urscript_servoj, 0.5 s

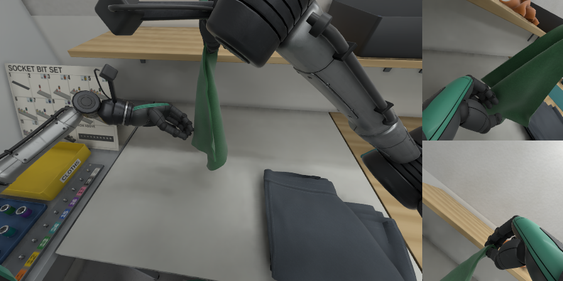R joints 79 13 -53 124 12 -100 54, 479 60 1198, 62 15 -77, 75 18 64, 0, tips 16 43 123, 23 54 126, 5 53 125, -12 48 122, -28 50 109. L joints 27 58 -18 112 105 -57 33, 459 130 994, -31 -83 -47, -95 28 15, 16, tips 15 -31 125, 21 -62 126, 4 -62 125, -13 -63 122, -27 -65 109. Torso joints 241. Base. Head 8 38. Camera 141 12 1295, 70 11 -71, 14 -99 -2
servoj([1.3788, 0.2225, -0.9264, 2.1648, 0.2053, -1.7468, 0.9500]) # right
rq_move(255) # right
set_thumb([0.016, 0.043, 0.123]) # right
set_index([0.023, 0.054, 0.126]) # right
set_middle([0.005, 0.053, 0.125]) # right
set_ring([-0.012, 0.048, 0.122]) # right
set_little([-0.028, 0.050, 0.109]) # right
servoj([0.4756, 1.0053, -0.3178, 1.9623, 1.8320, -0.9936, 0.5737]) # left
rq_move(214) # left
set_thumb([0.015, -0.031, 0.125]) # left
set_index([0.021, -0.062, 0.126]) # left
set_middle([0.004, -0.062, 0.125]) # left
set_ring([-0.013, -0.063, 0.122]) # left
set_little([-0.027, -0.065, 0.109]) # left
set_torso([0.241])
set_base([0.000, 0.000, 0.0000])
set_head([0.1398, 0.6625])

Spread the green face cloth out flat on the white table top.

set_thumb([0.020, 0.076, 0.104]) # right
set_index([0.019, 0.032, 0.115]) # right
set_middle([0.005, 0.042, 0.120]) # right
servoj([0.4931, 1.0179, -0.2837, 1.9166, 1.8804, -1.0438, 0.5414]) # left
rq_move(175) # left
set_thumb([0.015, -0.024, 0.125]) # left
set_index([0.021, -0.069, 0.125]) # left
set_middle([0.004, -0.070, 0.125]) # left
set_ring([-0.013, -0.070, 0.122]) # left
set_little([-0.027, -0.071, 0.109]) # left
set_base([0.000, 0.000, -0.0007])
